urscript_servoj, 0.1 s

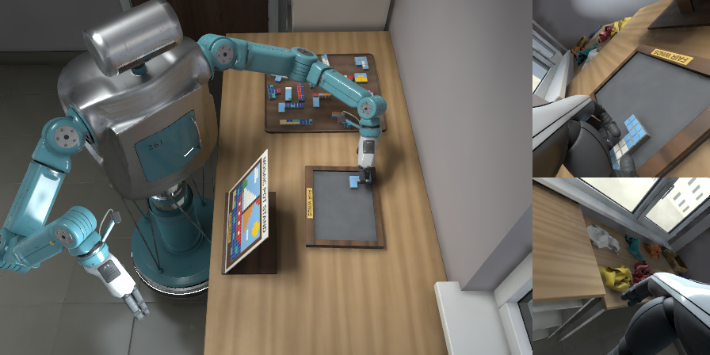R joints 48 56 -13 124 56 -102 36, 474 -330 230, 0 0 -100, 100 0 0, 96, tips 15 -12 123, 21 106 124, 4 106 125. L joints 32 59 -18 77 88 -67 -50, 508 448 35, 1 0 -100, -73 68 0, 17, tips 16 -24 106, 17 -70 107, 6 -44 74. Torso joints 289. Base. Camera 1015 -354 1299, -45 36 -82, 65 76 -2
servoj([0.8311, 0.9746, -0.2267, 2.1728, 0.9830, -1.7718, 0.6235]) # right
rq_move(0) # right
set_thumb([0.015, -0.012, 0.123]) # right
set_index([0.021, 0.106, 0.124]) # right
set_middle([0.004, 0.106, 0.125]) # right
servoj([0.5663, 1.0321, -0.3095, 1.3505, 1.5358, -1.1641, -0.8721]) # left
rq_move(209) # left
set_thumb([0.016, -0.024, 0.106]) # left
set_index([0.017, -0.070, 0.107]) # left
set_middle([0.006, -0.044, 0.074]) # left
set_torso([0.289])
set_base([0.000, 0.000, 0.0000])

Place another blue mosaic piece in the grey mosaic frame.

servoj([0.8299, 0.9748, -0.2265, 2.1730, 0.9826, -1.7712, 0.6234]) # right
servoj([0.3128, 1.1815, -0.1809, 1.4816, 1.6646, -1.0780, -0.8733]) # left
rq_move(208) # left
set_thumb([0.017, -0.023, 0.107]) # left
set_base([0.000, 0.000, 0.0001])
